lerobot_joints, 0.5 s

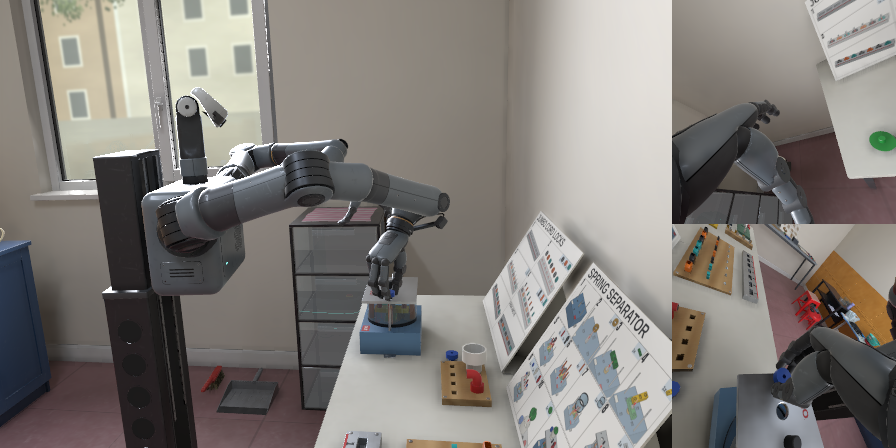R joints 106 40 -108 72 -63 110 -6, 513 -117 152, -2 -2 -100, -65 -76 2, 19, tips 17 28 124, 25 64 125, 6 64 125, -14 43 56. L joints 124 119 -116 127 -103 67 -131, 461 330 213, 0 0 -100, -96 -28 -1, 96, tips 17 32 109, 31 -126 110, 6 -127 111, -20 -126 107. Torso joints 580. Base. Camera 479 -1294 573, -7 97 -22, 100 6 -5
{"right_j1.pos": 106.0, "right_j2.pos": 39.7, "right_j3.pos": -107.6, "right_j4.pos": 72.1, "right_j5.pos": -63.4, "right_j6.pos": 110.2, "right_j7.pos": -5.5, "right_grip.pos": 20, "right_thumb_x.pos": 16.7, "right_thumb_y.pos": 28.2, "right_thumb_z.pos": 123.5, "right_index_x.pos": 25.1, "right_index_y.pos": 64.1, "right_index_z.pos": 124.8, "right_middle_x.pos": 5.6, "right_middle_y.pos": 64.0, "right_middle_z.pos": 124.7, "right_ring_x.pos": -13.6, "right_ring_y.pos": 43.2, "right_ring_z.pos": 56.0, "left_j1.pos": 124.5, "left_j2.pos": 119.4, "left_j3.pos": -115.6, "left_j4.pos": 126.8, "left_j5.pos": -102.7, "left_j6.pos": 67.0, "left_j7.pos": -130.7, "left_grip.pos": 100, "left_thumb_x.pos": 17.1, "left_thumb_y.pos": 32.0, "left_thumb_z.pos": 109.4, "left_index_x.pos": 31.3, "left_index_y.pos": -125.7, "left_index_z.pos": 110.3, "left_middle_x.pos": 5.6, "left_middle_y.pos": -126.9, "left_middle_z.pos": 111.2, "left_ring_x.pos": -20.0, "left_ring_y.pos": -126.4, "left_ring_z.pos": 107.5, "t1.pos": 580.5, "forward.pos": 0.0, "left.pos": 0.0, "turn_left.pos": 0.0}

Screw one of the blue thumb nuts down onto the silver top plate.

{"right_j1.pos": 98.1, "right_j2.pos": 47.8, "right_j3.pos": -106.0, "right_j4.pos": 67.9, "right_j5.pos": -38.9, "right_j6.pos": 101.1, "right_j7.pos": 41.7, "right_grip.pos": 5, "right_thumb_x.pos": 19.1, "right_thumb_y.pos": 43.9, "right_thumb_z.pos": 119.4, "right_index_x.pos": 24.1, "right_index_y.pos": 55.3, "right_index_z.pos": 121.7, "right_middle_x.pos": 5.6, "right_middle_y.pos": 56.4, "right_middle_z.pos": 121.6, "right_ring_x.pos": -13.5, "right_ring_y.pos": 43.3, "right_ring_z.pos": 55.9, "left_j1.pos": 124.5, "left_j2.pos": 119.5, "left_j3.pos": -115.6, "left_j4.pos": 126.8, "left_j5.pos": -102.7, "left_j6.pos": 66.9, "left_j7.pos": -130.8, "left_grip.pos": 100, "left_thumb_x.pos": 17.0, "left_thumb_y.pos": 32.4, "left_thumb_z.pos": 109.7, "left_index_x.pos": 31.0, "left_index_y.pos": -125.4, "left_index_z.pos": 110.3, "left_middle_x.pos": 5.6, "left_middle_y.pos": -126.6, "left_middle_z.pos": 111.5, "left_ring_x.pos": -20.3, "left_ring_y.pos": -126.4, "left_ring_z.pos": 107.4, "t1.pos": 580.5, "forward.pos": 0.1, "left.pos": 0.0, "turn_left.pos": 0.0}
